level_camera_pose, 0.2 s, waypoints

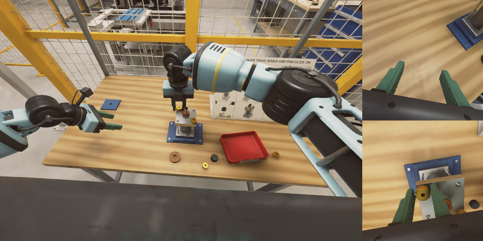R -9 414 397, 0 100 0, 100 0 -2, 29. L -272 433 338, 48 77 42, 66 0 -75, 64. Base. Camera 558, 0 78 62, 100 0 0
R498604349500600500600500498029 L432608334548577542566500425064 B500500500

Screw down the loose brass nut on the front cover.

R498604349500600500590500544029
